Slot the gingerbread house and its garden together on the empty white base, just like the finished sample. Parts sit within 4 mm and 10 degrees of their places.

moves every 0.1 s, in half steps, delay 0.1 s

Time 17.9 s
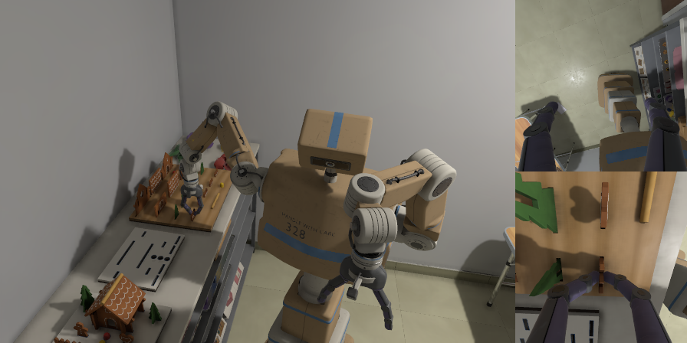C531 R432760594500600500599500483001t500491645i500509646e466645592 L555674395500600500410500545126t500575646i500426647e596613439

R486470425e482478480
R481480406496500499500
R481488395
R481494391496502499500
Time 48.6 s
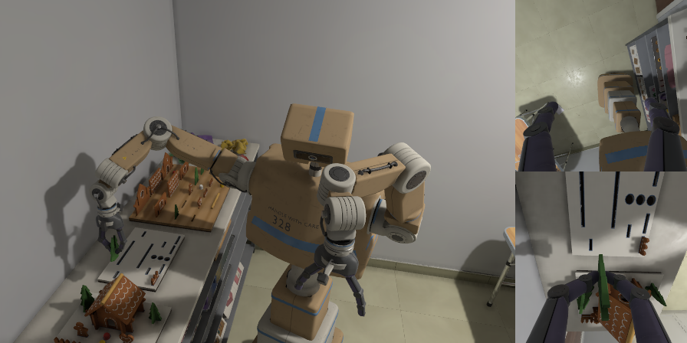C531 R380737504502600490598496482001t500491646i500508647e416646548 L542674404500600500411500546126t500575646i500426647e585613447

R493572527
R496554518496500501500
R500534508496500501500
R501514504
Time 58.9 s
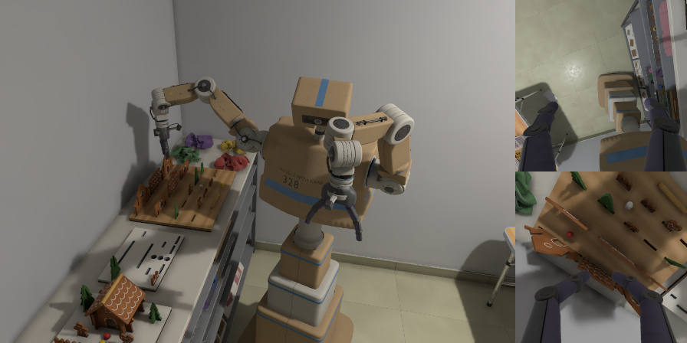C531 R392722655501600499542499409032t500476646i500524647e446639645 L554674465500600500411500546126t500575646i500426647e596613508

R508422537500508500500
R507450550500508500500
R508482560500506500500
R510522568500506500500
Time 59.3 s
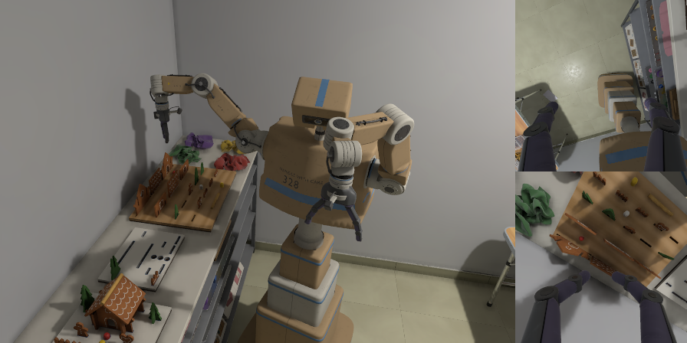C531 R393705663501600499536499407032t500476646i500524647e445634638 L554674465500600500411500546126t500575646i500426647e596613509

R510552570501508502500
R508574562502510501500
R507586548502510501500
R507594533502510501500
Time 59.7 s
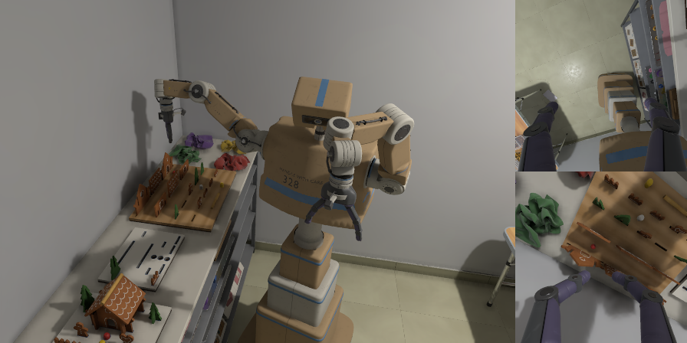C531 R394716677501600499531498405032t500476646i500524647e442643643 L554674466500600500411500546126t500575646i500426647e596613509

R506596523502510501500
R505598517502508501500
R504596514502508501500
R502588508502508501500
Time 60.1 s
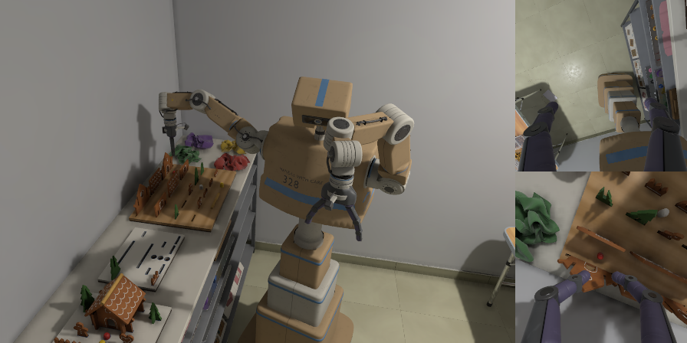C531 R395735683500600499525499403032t500476646i500524647e441657650 L554674466500600500411500546126t500575646i500426647e596613508

R503580503502508501500
R502558501502506499500
R502536499502504499500
R502516499
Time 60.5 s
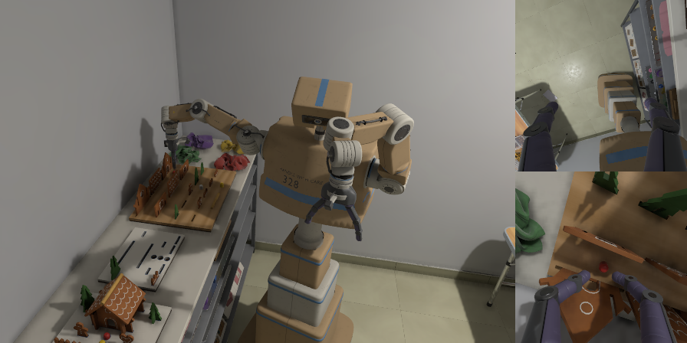C531 R395755684500600499519499402032t500476646i500524647e440668652 L554674466500600500411500546126t500575646i500426647e596613508

hold
hold
hold
R504500493
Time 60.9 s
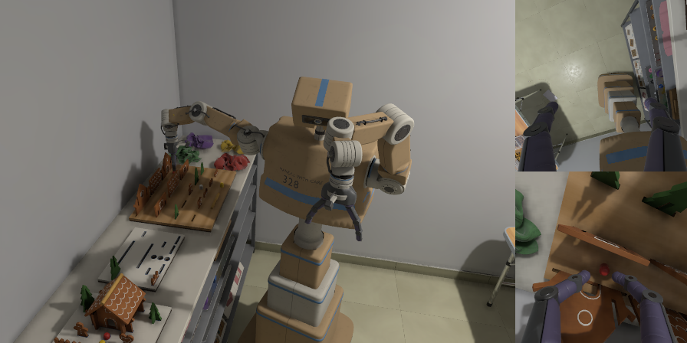C531 R394758684500600500518500402032t500476646i500524647e440669652 L554674466500600500411500546126t500575646i500426647e596613508

R503504489501498502500
R502512493
R503520497
R504522499
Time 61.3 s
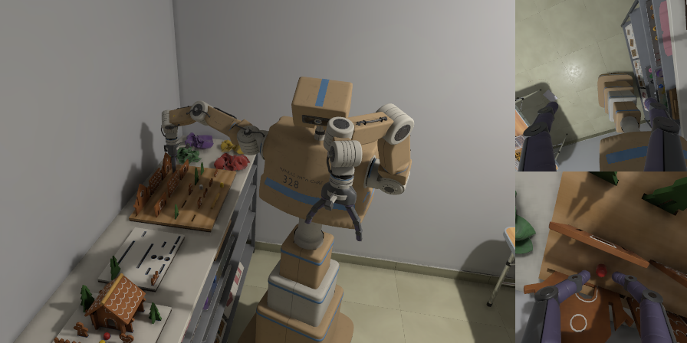C531 R394760683500600500519500402032t500476646i500524647e440669653 L554674466500600500411500546126t500575646i500426647e596613508

R504518499
R504508499
hold
hold
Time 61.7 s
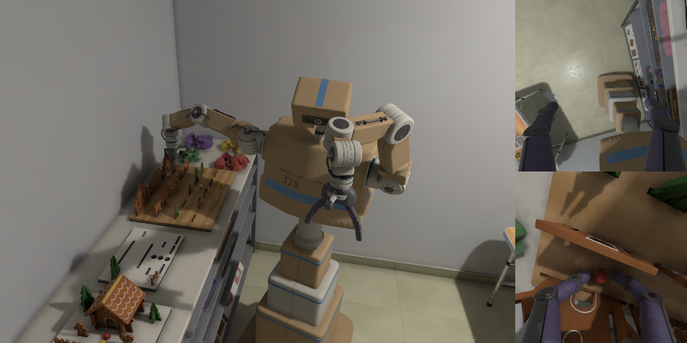C531 R394764683500600500519500402032t500476646i500524647e440672653 L554674466500600500411500546126t500575646i500426647e596613508

Rt500505500i500495500
hold
Ri500495500
Rt500505500i500495500
Rt500505500i500495500
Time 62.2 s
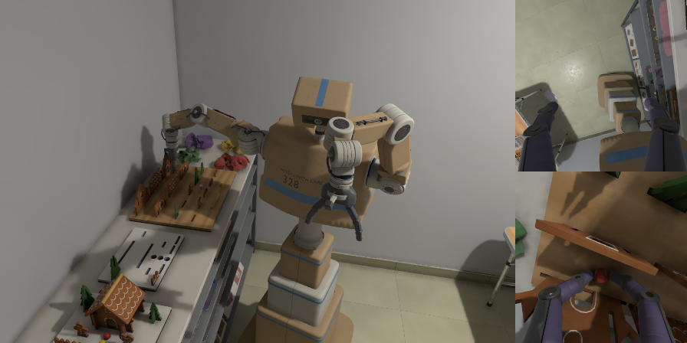C531 R394764683500600500519501402023t500480646i500520647e440672653 L554674466500600500411500546126t500575646i500426647e596613508

Ri500495500
Rt500505500i500494500
Rt500502499i500496498
Rt500505498i500491496
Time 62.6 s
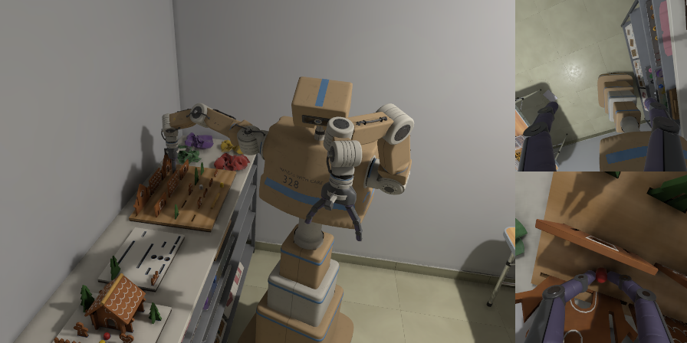C531 R394764683500600500519501402015t500484646i500516648e440672653 L554674466500600500411500546126t500575646i500426647e596613508

Rt500508496i500486494
R502494499i500487495
R504480499500502500500t500509496
R506460498t500509497
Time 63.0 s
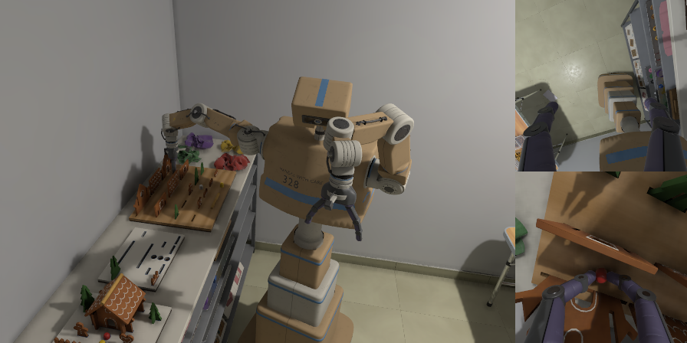C531 R394763683500600500519500402014t500485646i500515646e440672652 L554674466500600500411500546126t500575646i500426647e596613508

R506436492498504501500
R506422478498506501500
R509420456500508500500
R512422435499510498500
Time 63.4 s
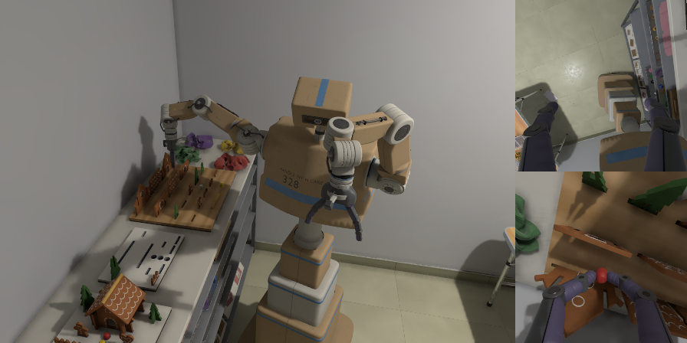C531 R395750680499600501515501401013t500485646i500515646e443663654 L554674466500600500411500546126t500575646i500426647e596613508

R511438416498510499500
R512460406498508501500e519464503
R514474397498508501500e514466496
R514486395498508499500e502480491
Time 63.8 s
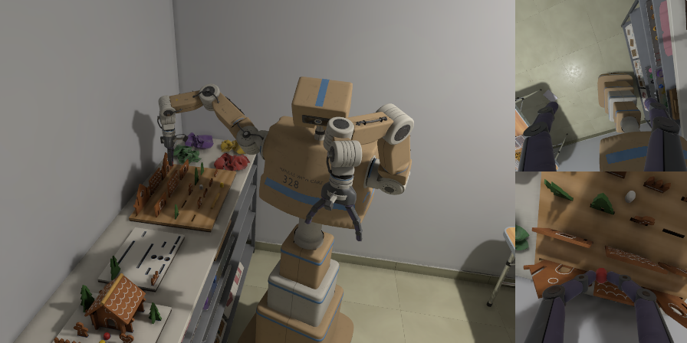C531 R397738661499600501508502400013t500485646i500515646e449652656 L554674466500600500411500546126t500575646i500426647e595613508

R514494395498508499500e493486487
R515498393498510499500e486494485
R515500393498510499500e478496479
R512500397498508499500e472498474
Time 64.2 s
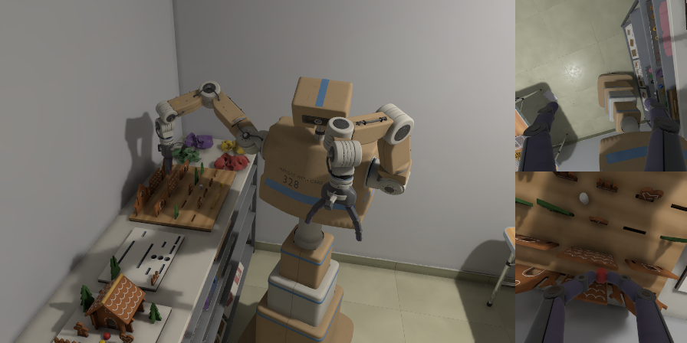C531 R399737637499600502501502400013t500485646i500515646e449648654 L554674465500600500411500546126t500575646i500426647e595613509

R514500397498508501500e468496467
R514500397498508501500e466500464
R514498397498508499500e462504458
R512500396498508499500e458508451
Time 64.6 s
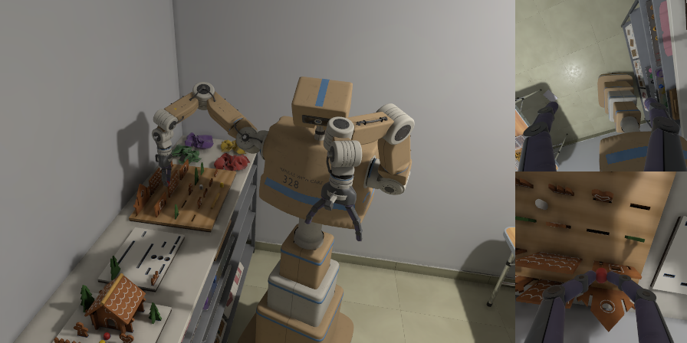C531 R402738614499600501495501400013t500485646i500515646e442647647 L554674465500600500411500546126t500575646i500426647e596613508

R512506397498508501500e458506445
R513514399498508501500e458506437
R513526401498508501500e455524433
R511538410498508501500e456540437
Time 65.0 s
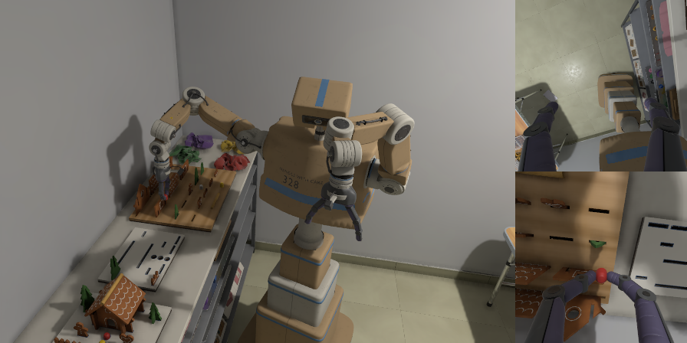C531 R404741591500600501489501401013t500485646i500515646e433648634 L554674465500600500411500546126t500575646i500426647e596613509

R509552431498508501500e465538445
R506562453498508501500
R504552476
R504536491496502501500
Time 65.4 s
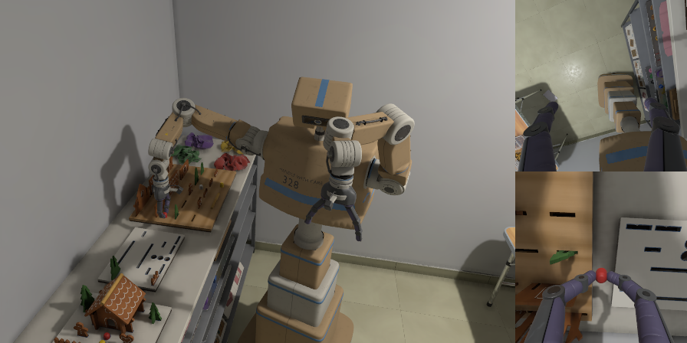C531 R406753578500600502483502402013t500485646i500515646e425656621 L554674465500600500411500546126t500575646i500426647e596613509

R504516499
R502500501
hold
hold
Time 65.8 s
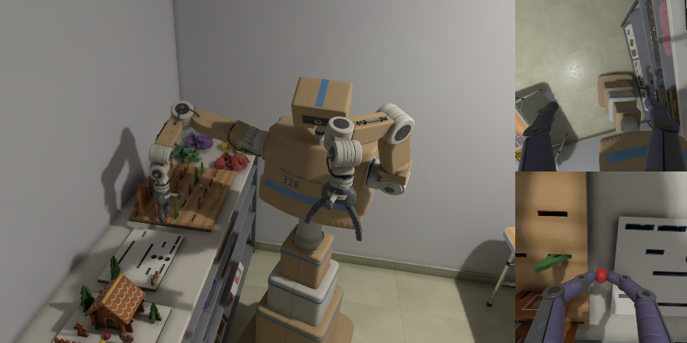C531 R406757577500600500482500402013t500485646i500515646e424658619 L554674466500600500411500546126t500575646i500426647e596613509

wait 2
R503498503
hold
R503496503
hold
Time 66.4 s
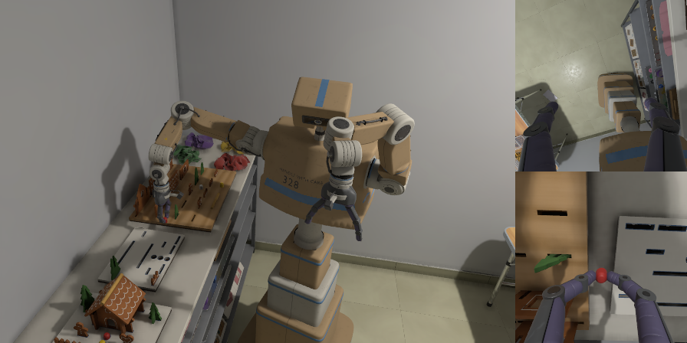C531 R405757577500600500482500402013t500485646i500515646e424658620 L554674466500600500411500546126t500575646i500426647e596613509

hold
hold
B502501500
B508504500
B516507500
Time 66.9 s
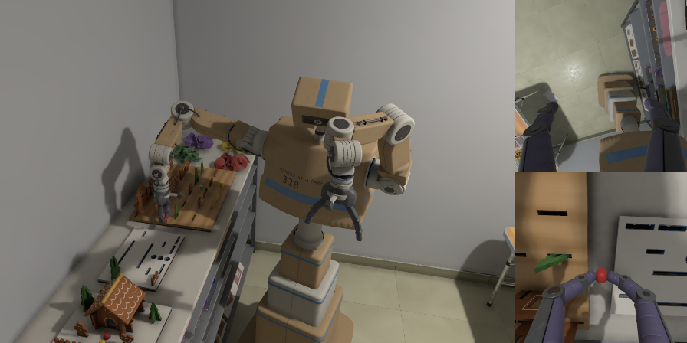C531 R406757577500600500482500402013t500485646i500515646e424658619 L554674465500600500411500546126t500575646i500426647e596613508

B524511500
B531514500
B536516500
B539517500
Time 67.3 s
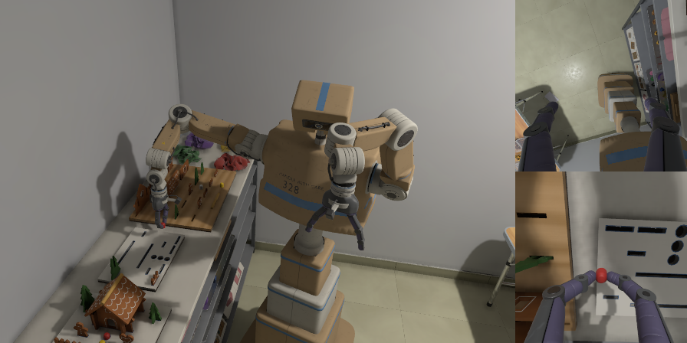C531 R405757566500600500482500402013t500485646i500515646e424658608 L553674454500600500411500546126t500575646i500426647e595613497

B540518500
B541519500
B538517500
B535515500
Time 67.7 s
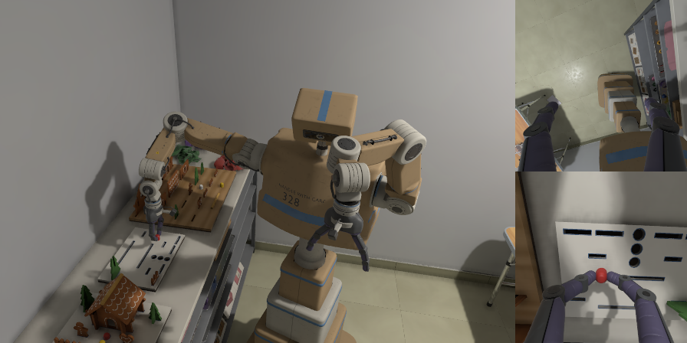C531 R404757547500600500482500402013t500485646i500515646e423658589 L552674435500600500411500546126t500575646i500426647e594613478

B528512500
B520509500
B512506500
hold
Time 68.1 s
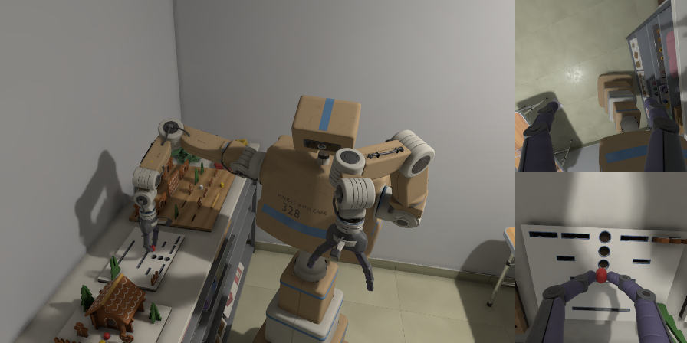C531 R403757533500600500482500402013t500485646i500515646e422659576 L551674421500600500411500546126t500575646i500426647e594613465

hold
hold
hold
hold
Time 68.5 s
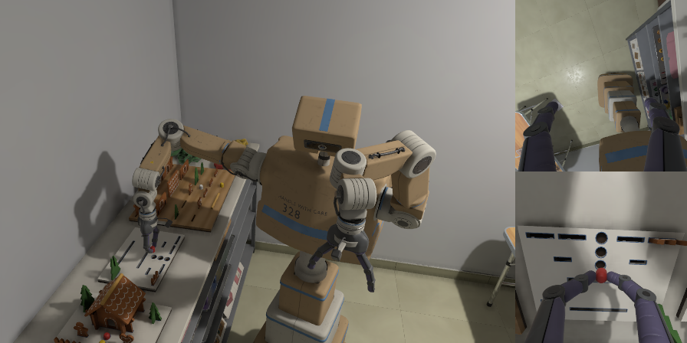C531 R403757532500600500482500402013t500485646i500515646e422659575 L552674421500600500411500546126t500575646i500426647e593613463

hold
hold
hold
R503504503
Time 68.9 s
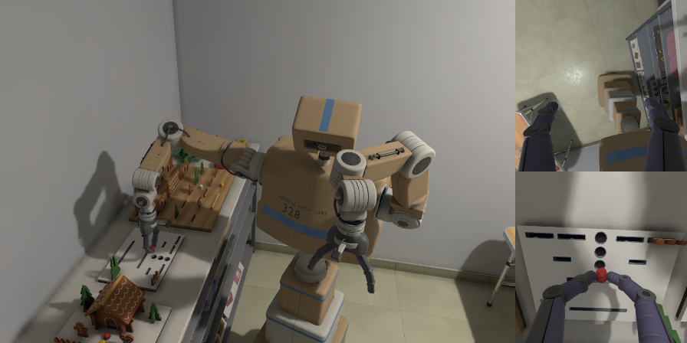C531 R403757532500600500482500402013t500485646i500515646e422658574 L552674420500600500411500546126t500575646i500426647e593613463

R503512503499500498500
R503514503
R503512503501500498500
R503506503
